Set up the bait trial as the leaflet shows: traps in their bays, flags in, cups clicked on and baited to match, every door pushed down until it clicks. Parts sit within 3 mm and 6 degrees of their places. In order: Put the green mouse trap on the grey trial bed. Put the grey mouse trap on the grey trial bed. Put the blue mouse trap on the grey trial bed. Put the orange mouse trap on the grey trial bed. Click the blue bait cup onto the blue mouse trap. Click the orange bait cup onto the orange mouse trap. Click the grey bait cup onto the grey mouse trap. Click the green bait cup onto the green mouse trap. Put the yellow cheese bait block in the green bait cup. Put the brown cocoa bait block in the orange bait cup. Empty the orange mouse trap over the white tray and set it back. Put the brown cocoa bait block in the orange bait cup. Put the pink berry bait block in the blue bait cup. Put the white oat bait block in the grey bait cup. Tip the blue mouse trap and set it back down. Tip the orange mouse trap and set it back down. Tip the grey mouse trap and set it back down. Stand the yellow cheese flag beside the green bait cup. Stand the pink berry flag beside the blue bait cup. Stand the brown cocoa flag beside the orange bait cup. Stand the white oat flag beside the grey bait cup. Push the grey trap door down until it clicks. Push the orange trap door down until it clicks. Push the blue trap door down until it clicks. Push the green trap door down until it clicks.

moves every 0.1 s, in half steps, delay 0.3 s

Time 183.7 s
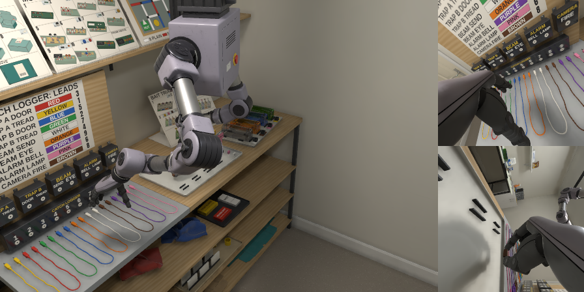C529 R442751647446573458538476411004t514533624i521559626m505545565r488542558l472540553e518677664 L400712540500600500596500471096t515512623i526395624m505394625r484394622l460398603e483632487

R510498534510524447500
R510498534509524445500
R508498534509524445500
R508498534511524445500
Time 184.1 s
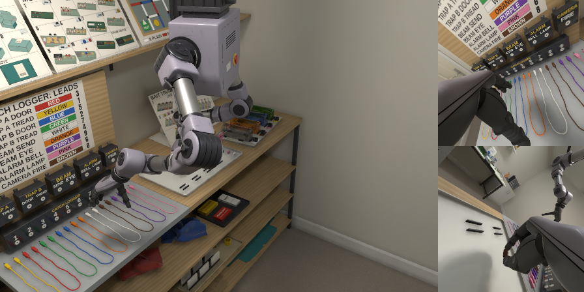C529 R445750654471591470512472405004t514533624i521559626m505544566r488542559l472539553e519677665 L400712540500600500596500471096t515512623i526395624m505394625r484394622l460398603e483632487

R508500534511524445500
R508500534509524445500
R509502536509524445500
R509502536511524445500
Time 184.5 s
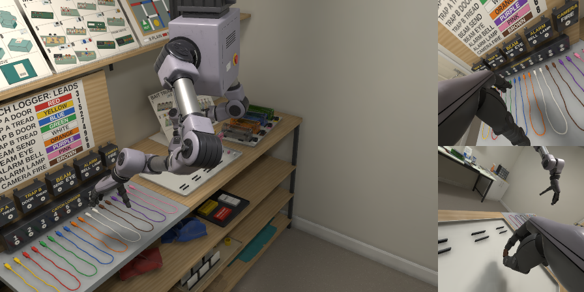C529 R448750662508597479483481403004t514533624i521559626m505544567r488542559l472539553e513678667 L400712539500600500596500471096t515512623i526395624m505394625r484394622l460398603e483632487

R510502534510524447500
R510504534510524447500
R508506532509520453500
R506518522506514467500
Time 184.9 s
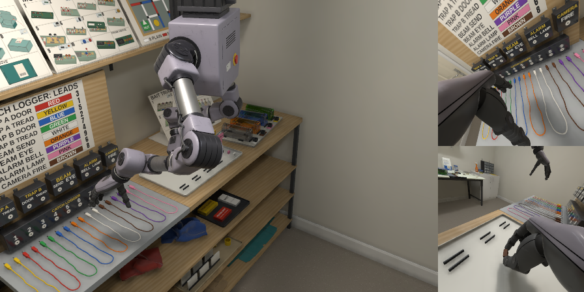C529 R451750669538590481464496407004t514533624i521559626m505544567r488542559l472539553e507679671 L400712539500600500596500471096t515512623i526395624m505394625r484394622l460398603e483632487

R502526513503508482500
R503522505
R500508502500500498500t501506498r500499501
R500502500
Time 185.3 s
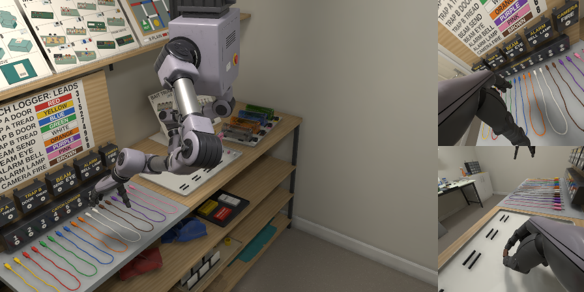C529 R454753674560577479453512412004t514533624i521559626m505544567r488542559l472539553e500680675 L400712540500600500596500471096t515512623i526395624m505394625r484394622l460398603e483632487

hold
hold
hold
hold
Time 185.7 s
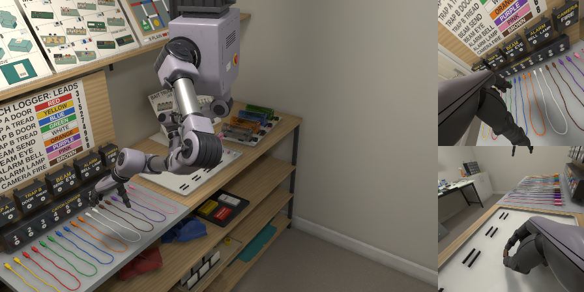C529 R454754675561576478453513413003t513533624i521559626m505544567r488541560l472539553e497680676 L400712540500600500596500471096t515512623i526395624m505394625r484394622l460398603e483632487

hold
R500512500498504498500
R500522500499506496500
R500524502
R500520502
R500512500500500500500
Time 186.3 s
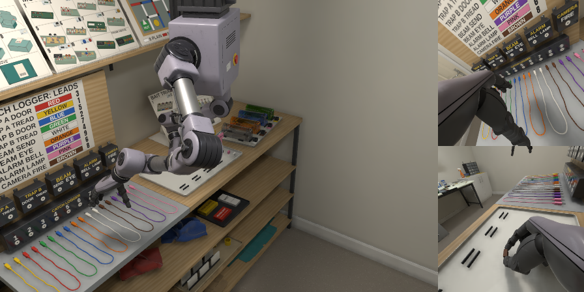C529 R454757675562575477451514414003t513533624i521559626m505544567r488541560l472539553e496680677 L400712540500600500596500471096t515512623i526395624m505394625r484394622l460398603e483632487

hold
Rt500507498
Rt500508498i499492498m500500499r500501499
R500500500t500509498i499491497m500500498r500501498l500500499
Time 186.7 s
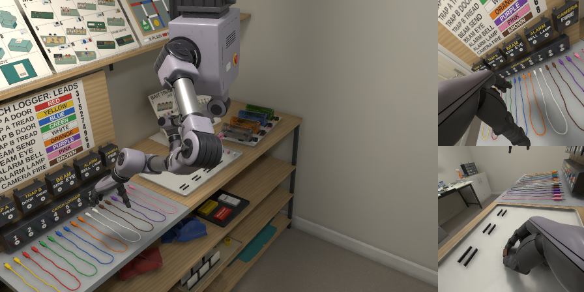C529 R454759675563574476451514414003t514533624i521558626m505544567r488541560l472539553e494680677 L400712540500600500596500471096t515512623i526395624m505394625r484394622l460398603e483632487

Rm500500497l500500498
Rr500501498l500501498
Rr500501498
Rt501508498i499493498
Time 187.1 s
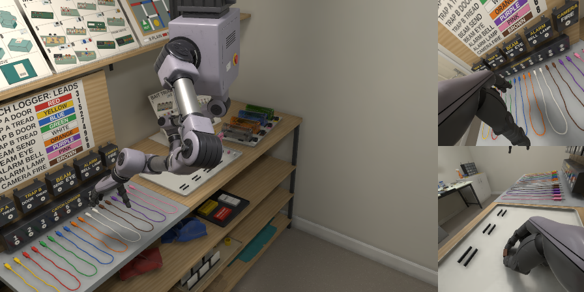C529 R454759675563574476451514414003t513533624i521558626m505544565r488542558l472539553e494680677 L400712540500600500596500471096t515512623i526395624m505394625r484394622l460398603e483632487

Rt501503499i500497499r500499500
Rt500499500i500501500r500499501l500499501
hold
Rt500499500r500500501
Rt500499500i500501500
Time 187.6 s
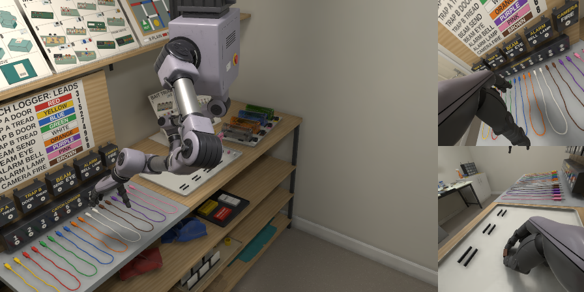C529 R454759675563574476451514414003t513533624i521559626m505544564r488543556l472540551e494680677 L400712540500600500596500471096t515512623i526395624m505394625r484394622l460398603e483632487

Rt500497500i500502500
Rt500493500i501507500m500500503r500499502l500500501
Rt501490500i501509500m500500506r500499505l500499504
Rt501490500i501510499m500499507r500499505l500498505
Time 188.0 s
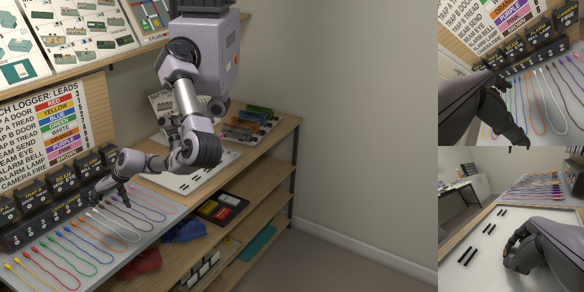C529 R454759675562574476451514414006t513531624i522560626m505544564r488542558l472539552e494680677 L400712540500600500596500471096t515512623i526395624m505394625r484394622l460398603e483632487

Rt501495500m500499507r500499505l500499505
Rr500499504l500499503
Ri500501500m500500503l500500502
hold
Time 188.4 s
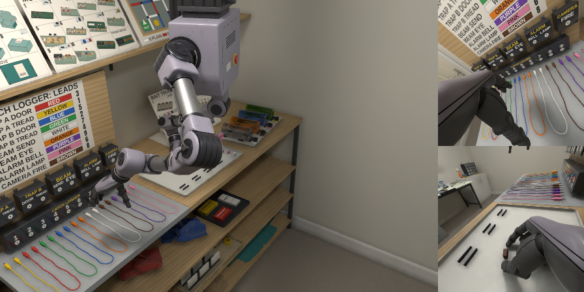C529 R454759675562574476451514414021t514521624i523570626m505544570r489541562l473538557e494680677 L400712540500600500596500471096t515512623i526395624m505394625r484394622l460398603e483632487

hold
R500494500
R502486500
R502470500
R502456500500500502500
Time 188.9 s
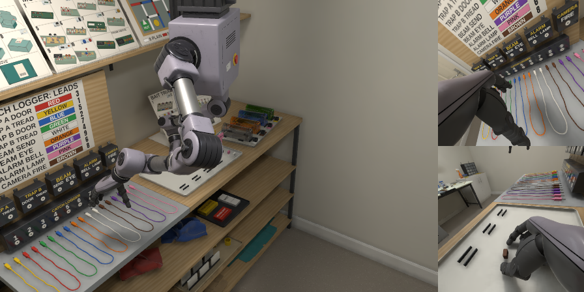C529 R454759675562574476451514414022t514520624i523572625m505543574r489540566l473538559e494680677 L400712540500600500596500471096t515512623i526395624m505394625r484394622l460398603e483632487

R502452500504500519500
R508458500511500539500
R513470496515500552500
R511482494516500556500
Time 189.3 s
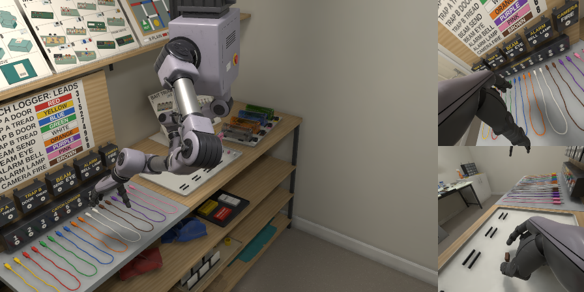C529 R454753675562575477451513414022t514520624i523572625m505543574r489540566l473538559e498680677 L400712540500600500596500471096t515512623i526395624m505394625r484394622l460398603e483632487

R511490496517500558500
R513494496517500558500
R513494496517500560500
R513496496517498560500
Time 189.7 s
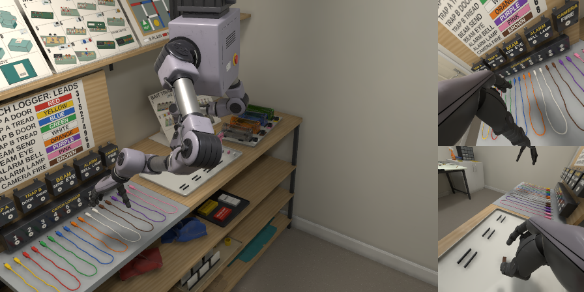C529 R454747675534593485448505415022t514520624i523572625m505543574r489540566l473538559e518677675 L400712540500600500596500471096t515512623i526395624m505394625r484394622l460398603e483632487

R513498496517498560500
R511498496517500558500
R511500498515500558500
R511502498516500554500
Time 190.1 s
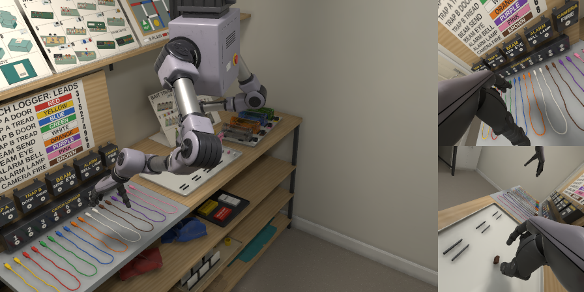C529 R455746674493600497449494414022t514520624i523572625m505543574r489540566l473538559e537668672 L400712540500600500596500471096t515512623i526395624m505394625r484394622l460398603e483632487

R510514500512500541500
R506526499508500524500
R500524502504500511500
hold
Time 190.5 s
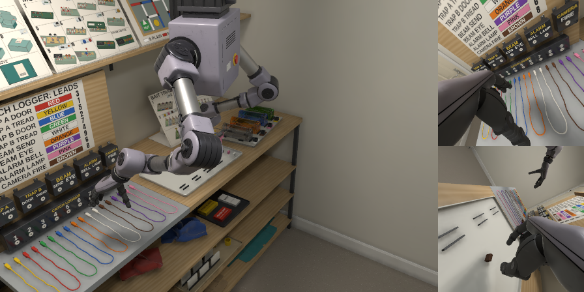C529 R456745674452587509454484413022t514520624i523572625m505543574r489540566l473538559e551658674 L400712540500600500596500471096t515512623i526395624m505394625r484394622l460398603e483632487

R502504500
hold
hold
hold
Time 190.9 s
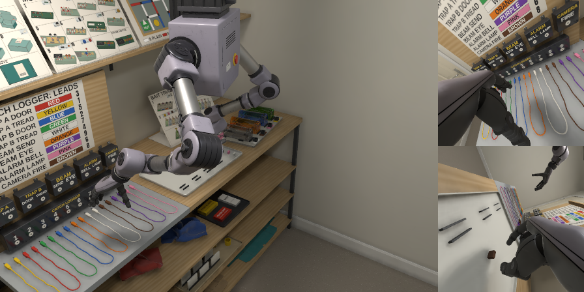C529 R456749674445583512455483412022t514520624i523572625m505543574r489540566l473538559e550658674 L400712540500600500596500471096t515512623i526395624m505394625r484394622l460398603e483632487

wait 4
R498514500498502500500t501504500i500498500
R498528500t500507500i499494500
R498536498500502500500t500510500i499491500
R500532498t500511500i499489500
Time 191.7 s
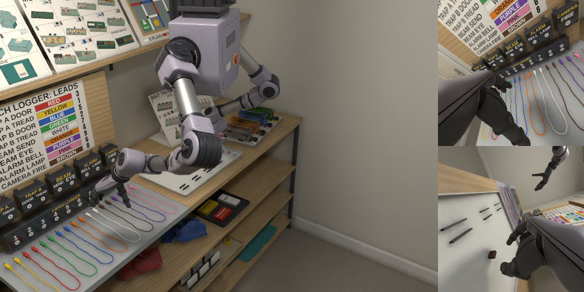C529 R456749674445583511455483412022t514521624i523572625m505543574r489540566l473538559e550659674 L400712540500600500596500471096t515512623i526395624m505394625r484394622l460398603e483632487

R500526500t501501500i500498500
R500518502t501505499i500495499m500500499r500500499l500500499
R500512500t500501500i500498500m500500501r500500501l500500501
Rt500503500i500496500
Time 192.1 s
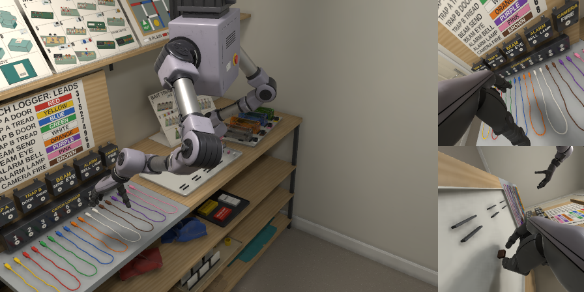C529 R456757674446583512454482413006t515532624i522561625m505543574r489540566l473538559e546662673 L400712539500600500596500471096t515512623i526395624m505394625r484394622l460398603e483632487

R502502500t500499500i500501500m500500501r500500501l500500501
Rt501504499i500496499m500500499r500500499l500500499
Rt501508498i499492497m500500497r500500497l500500497
Rt501504499i499495498
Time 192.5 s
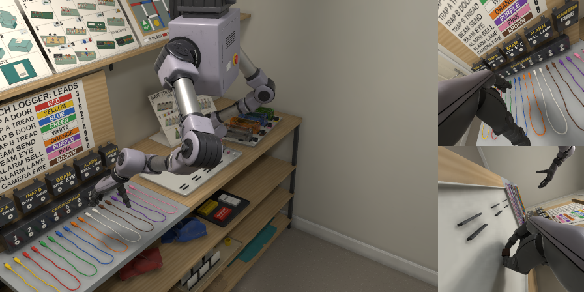C529 R456758674446583512454482413004t515533624i522561625m505543574r489540566l473538560e545663673 L400712540500600500596500471096t515512623i526395624m505394625r484394622l460398603e483632487

R500498500m500500497r500500497l500500497
R500480500t502504499i500496499m500500497r500500497l500500498
R500462500m500500497l500500498
R500456500m500500497r500501498l500501498
R498462500
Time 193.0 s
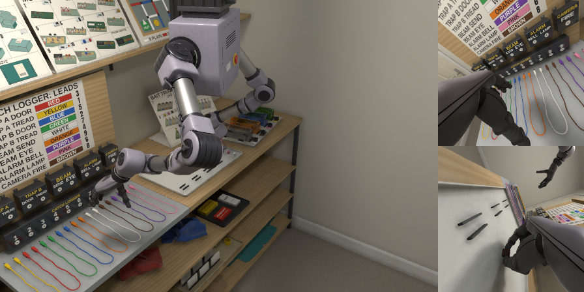C529 R456758674446583512454482413003t515533624i522560625m505543571r489540563l473538556e545663674 L400712540500600500596500471096t515512623i526395624m505394625r484394622l460398603e483632487

R498476500
R500492500
hold
hold
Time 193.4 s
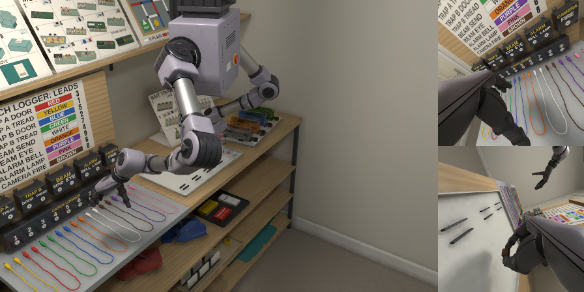C529 R456750674446583512454483413004t515533624i522560625m505543568r488541560l473539554e549659674 L400712540500600500596500471096t515512623i526395624m505394625r484394622l460398603e483632487

hold
hold
hold
R498500498
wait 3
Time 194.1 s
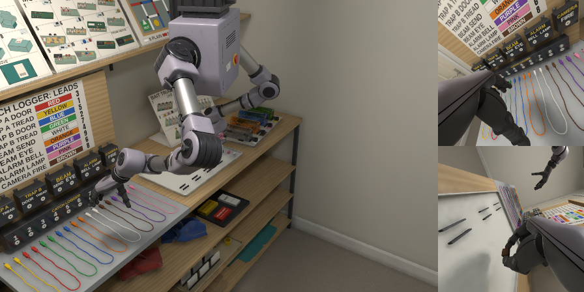C529 R456749674446583512454482413004t515533624i522560625m505543568r488541560l473539554e550659674 L400712540500600500596500471096t515512623i526395624m505394625r484394622l460398603e483632487

B500500499
B499500492
B498499480
B497498464
B496498450
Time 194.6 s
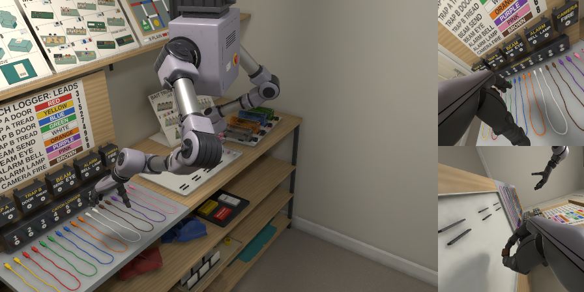C529 R456749674446583512454482413004t515533624i522560625m505543568r488541560l473539554e550659673 L400712540500600500596500471096t515512623i526395624m505394625r484394622l460398603e483632487

B495498438
B494498430
B494497424
B493497423
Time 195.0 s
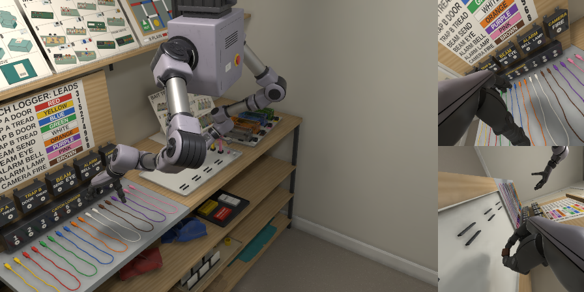C529 R465749677447583518445482419004t515533624i522560625m505543568r488541560l473539554e556659667 L394712550500600500592500461096t515512623i526395624m505394625r484394622l460398603e473632488

B493497424
B494498430
R500500500 B495498437
B496498448
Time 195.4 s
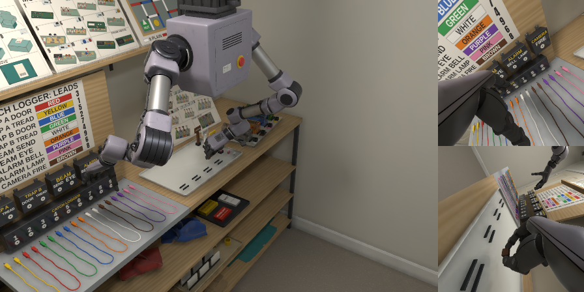C529 R482749680452583529429482432004t515533624i522560625m505543568r488541560l473539554e569659652 L385712571500600500581500442096t515512623i526395624m505394625r484394622l460398603e450632494

B497498462
B498499477
hold
hold
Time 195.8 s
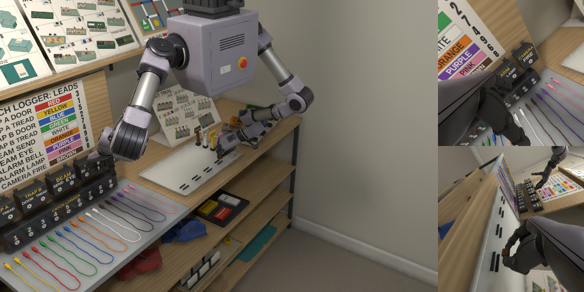C529 R496749680458583536418482445004t515533624i522560625m505543568r488541560l473539554e577659636 L382712589500600500570500429096t515512623i526395624m505394625r484394622l460398603e432632503

hold
hold
hold
R500476500
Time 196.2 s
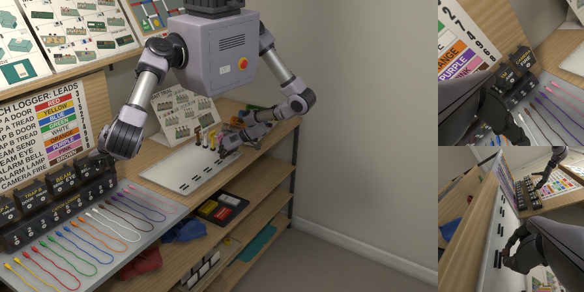C529 R498749680459583537417482448004t515533624i522560625m505543568r488541560l473539554e579659632 L382712592500600500568500427096t515512623i526395624m505394625r484394622l460398603e428632505

R503454507498504500500
R514450525491514494500
R522460545482524488500i500495498m500501499r500500499
R528472558477534483500t501506499i500494498r500501498l500500499
R531484561477538481500t501507498i500493498m500501498
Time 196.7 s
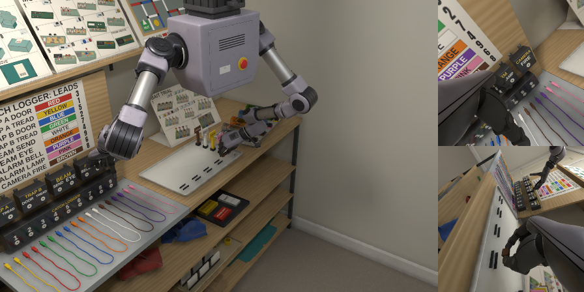C529 R498745680459583537416482448004t515533624i522560625m505543568r488541560l473539554e581657632 L382712592500600500568500427096t515512623i526395624m505394625r484394622l460398603e428632505

R531492563477542481500t501508498i499492498m500500497r500501498l500501498
R530492565479546480500t501509497i499491497m500500497r500501498
R530492565480550478500t501510497i499490496r500501498l500501498
R531492563482552476500t502510497
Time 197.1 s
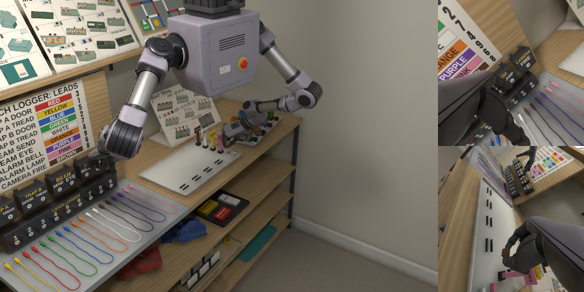C529 R505739692478593530405486473004t515533624i522559625m505545566r488542559l473539553e586654638 L382712592500600500568500427096t515512623i526395624m505394625r484394622l460398603e428632505

R530494565486554475500t502511497i499490496m500501499r500500499
R532494567488558475500t503511497
R530494565490560476500
R532494565492564476500
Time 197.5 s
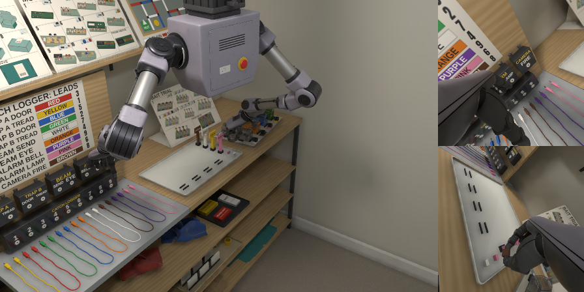C529 R511737703499598520400498504003t514534624i521559625m505544564r488543557l472540551e586655642 L382712592500600500568500427096t515512623i526395624m505394625r484394622l460398603e428632505

R533496563494566477500
R533496563498566477500
R534496566502570478500
R532494565504570478500
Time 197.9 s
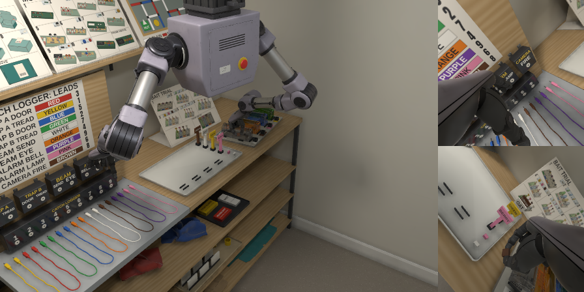C529 R519736718523597506415517549003t514534624i521559625m505545563r488543556l472540551e581661648 L382712592500600500568500427096t515512623i526395624m505394625r484394622l460398603e428632505

R535494564508572479500
R535494564512572480500
R537496564514572482500
R535496564517570485500
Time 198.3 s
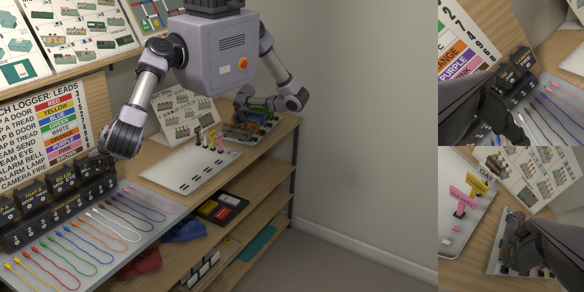C529 R526735729535594493446526580003t515534624i521559625m505545563r488543556l472540551e575665654 L382712592500600500568500427096t515512623i526395624m505394625r484394622l460398603e428632505

R537494564521570486500
R537494560525568486500
R537494562529568487500
R535496560531566488500
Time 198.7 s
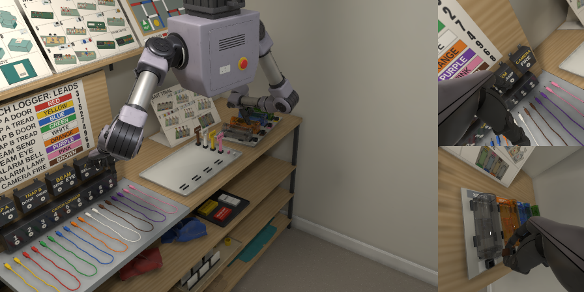C529 R533733742538591482495521598003t515534624i521559625m505545563r488543556l472540551e566671663 L382712592500600500568500427096t515512623i526395624m505394625r484394622l460398603e428632505

R534504555531562490500
R533514551530554492500
R521528530522534494500
R508536512511516496500
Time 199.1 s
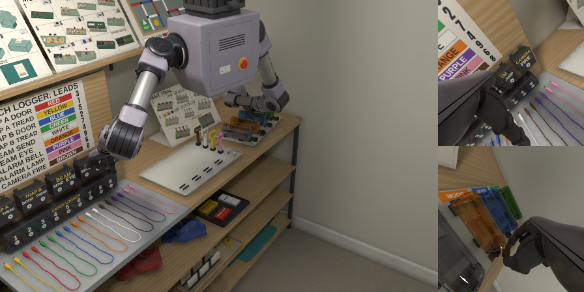C529 R542732756536592482547498588003t515534624i521559625m505545563r488543556l472540551e555674675 L382712592500600500568500427096t515512623i526395624m505394625r484394622l460398603e428632505

R502528500502506498500
Rt503507498i499493498
R502502500t503505499i499496499m500499501r500500501l500500501
Rm500499502r500499502
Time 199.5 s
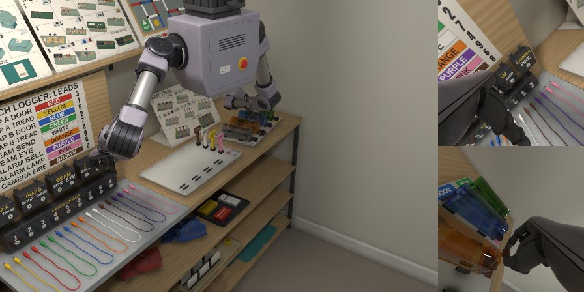C529 R545736762536592486564486575003t515534624i521559625m505545563r488543556l472540551e549675679 L382712592500600500568500427096t515512623i526395624m505394625r484394622l460398603e428632505

Rt502505499m500499503l500499502
Rr500499502
hold
hold
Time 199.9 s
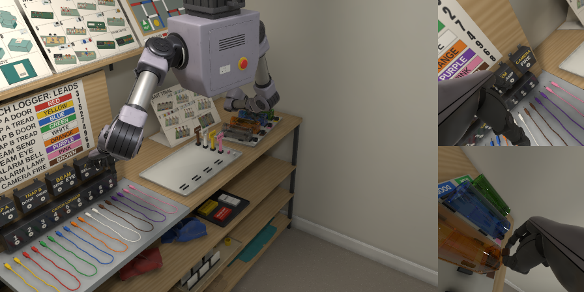C529 R545738762536592486565486575004t516533624i522560625m505545564r488543557l472540552e548675679 L382712592500600500568500427096t515512623i526395624m505394625r484394622l460398603e428632505

R503504496
R505506495498498500500
R505508493
R505506497
R502506498
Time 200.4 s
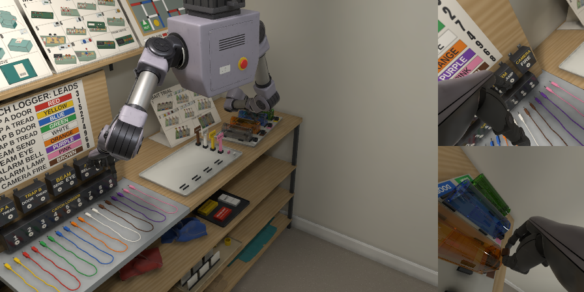C529 R546738761536592486565486575004t516533624i522560625m505544566r488542559l473539553e549675679 L382712592500600500568500427096t515512623i526395624m505394625r484394622l460398603e428632505

R502506500
R498506502497500493500
R496504501494500487500
R493502503491500484500
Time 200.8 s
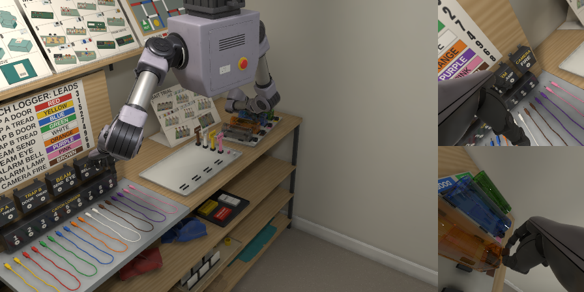C529 R547740761536592486564487575004t516533624i522560625m505544566r488542559l473539553e549675678 L382712592500600500568500427096t515512623i526395624m505394625r484394622l460398603e428632505

R495502503491500484500
R495502503491500482500
R496502501491500482500t500505499m500500501r500500501l500500501
hold
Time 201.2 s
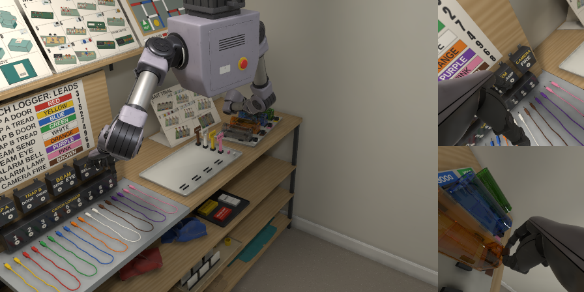C529 R546740761544588481563485576003t516533624i522560625m505544566r488542559l473539553e544676680 L382712592500600500568500427096t515512623i526395624m505394625r484394622l460398603e428632505

hold
hold
hold
hold
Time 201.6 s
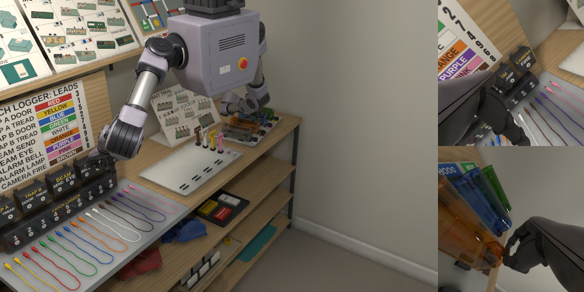C529 R546740761552583478562482577002t516534624i521559625m505544567r488542560l473539554e538676683 L382712592500600500568500427096t515512623i526395624m505394625r484394622l460398603e428632505

hold
R502500500
hold
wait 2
R500500502495502493500
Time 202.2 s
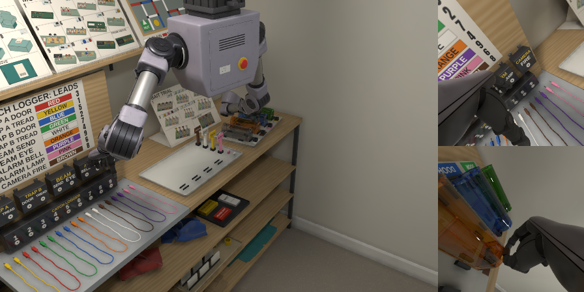C529 R546740761552583478562482577002t516535624i521558625m505544567r488542560l473539554e538676683 L382712592500600500568500427096t515512623i526395624m505394625r484394622l460398603e428632505

R498500502492502488500
hold
hold
hold
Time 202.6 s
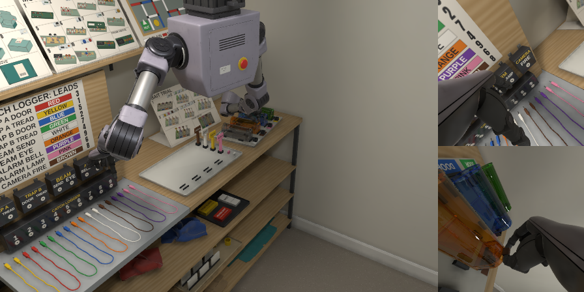C529 R546740761554581475562482577002t516535624i521558625m505544567r488542560l473539554e537676684 L382712592500600500568500427096t515512623i526395624m505394625r484394622l460398603e428632505

hold
hold
R500500500498500500500
hold
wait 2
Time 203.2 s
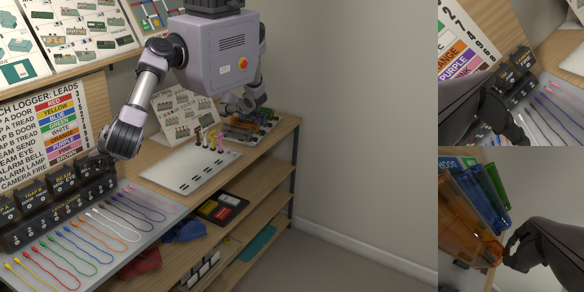C529 R546740761556579474561482577003t515534624i522559625m505544567r488542560l473539554e535676685 L382712592500600500568500427096t515512623i526395624m505394625r484394622l460398603e428632505

Rt501503499i500496499
Rt500501500i500499500
Rt500499500i500501500
Ri500501500
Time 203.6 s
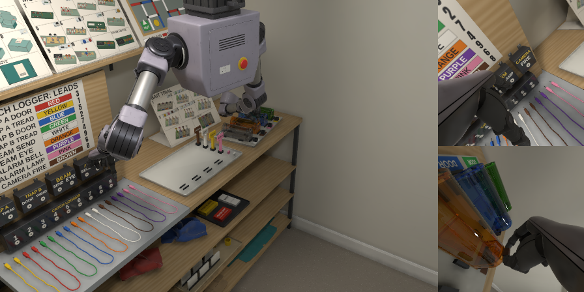C529 R546740761556579474561483577002t515534624i522559625m505544567r488542560l473539554e535676685 L382712592500600500568500427096t515512623i526395624m505394625r484394622l460398603e428632505

Rt500499500i500501500
Rt500499500i500502500
Rt500497500i500503500
Rt500494500i500506500m500500502r500499502l500499502
